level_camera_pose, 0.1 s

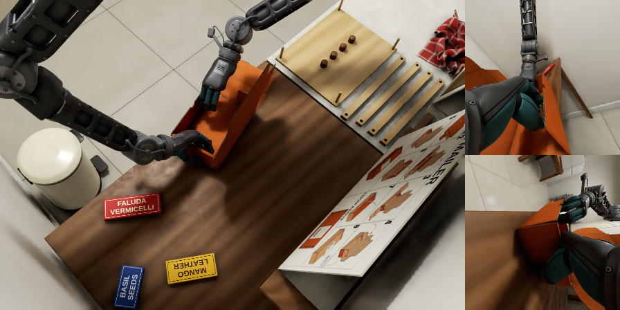R -32 1058 494, 58 77 -27, 44 -2 90, 3, tips 16 39 123, 19 57 124, 4 57 124, -12 57 121. L -17 1038 672, -14 94 -30, 40 33 86, 18, tips 15 -30 124, 21 -63 126, 4 -64 125, -12 -64 122. Base. Camera 1079, 5 90 43, 100 -5 0
R492765373558577473544498590003t500500500i500500500m500500500r500500500 L496760418486594470540533586018t500500500i500500500m500500500r500500500 B500500500

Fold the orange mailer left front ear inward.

R492766372560575471544500590000t504533482i501480491m501490496r501495498 Lt501500500
